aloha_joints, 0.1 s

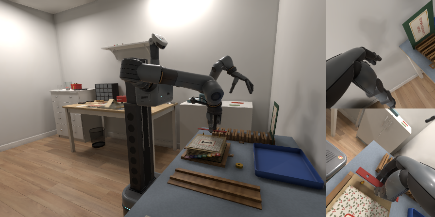R joints 70 86 -74 113 126 -59 -63, 493 -228 79, 0 -4 -100, -4 100 -4, 15, tips 17 31 123, 25 63 124, 6 63 125, -14 42 56. L joints 52 50 -30 117 47 -99 54, 598 154 233, 0 0 -100, -100 0 0, 96, tips 17 13 122, 29 -106 123, 6 -107 125, -18 -107 121. Torso joints 577. Base. Camera 655 -1051 348, -46 87 -19, 89 46 -3
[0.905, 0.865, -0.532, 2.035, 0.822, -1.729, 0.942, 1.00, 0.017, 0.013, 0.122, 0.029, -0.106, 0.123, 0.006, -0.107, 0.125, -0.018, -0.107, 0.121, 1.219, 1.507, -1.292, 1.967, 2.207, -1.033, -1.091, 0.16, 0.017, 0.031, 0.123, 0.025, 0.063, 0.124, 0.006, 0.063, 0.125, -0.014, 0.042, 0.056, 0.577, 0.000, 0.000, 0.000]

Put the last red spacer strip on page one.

[0.905, 0.865, -0.531, 2.036, 0.822, -1.729, 0.942, 1.00, 0.017, 0.013, 0.122, 0.029, -0.106, 0.123, 0.006, -0.107, 0.125, -0.018, -0.107, 0.121, 1.221, 1.508, -1.299, 1.975, 2.176, -1.035, -1.086, 0.01, 0.018, 0.042, 0.120, 0.024, 0.057, 0.123, 0.006, 0.057, 0.122, -0.013, 0.042, 0.056, 0.577, 0.000, 0.000, 0.000]
